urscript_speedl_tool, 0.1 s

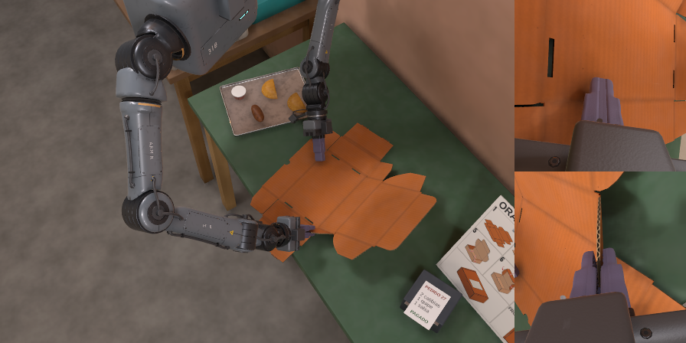R 49 1563 765, 62 67 40, -6 55 -83, 8. L 98 1599 1045, 4 62 -78, -64 -59 -50, 0. Base. Camera 1618, -6 85 53, 100 7 0

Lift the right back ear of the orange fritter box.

speedl(in_tool([-0.017, 0.013, 0.000, 0.19, -0.01, -0.69]), a=5) # right
rq_move(244) # right
speedl(in_tool([0.000, 0.000, 0.000, 0.00, 0.00, 0.00]), a=5) # left
rq_move(255) # left
set_base([0.000, 0.000, 0.00])
